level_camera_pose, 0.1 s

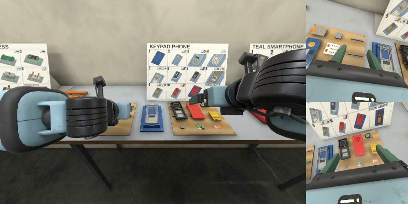R 194 202 288, 0 67 75, 100 0 0, 110. L -127 259 321, 1 58 82, 100 0 -1, 62. Base. Head 0 35. Camera 317, 0 58 82, 100 0 0
R549551322500567575600500500110 L468565330501558582600500499062 B500500500 E500500

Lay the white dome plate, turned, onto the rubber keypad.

L456565332502558582600500498062 E499500
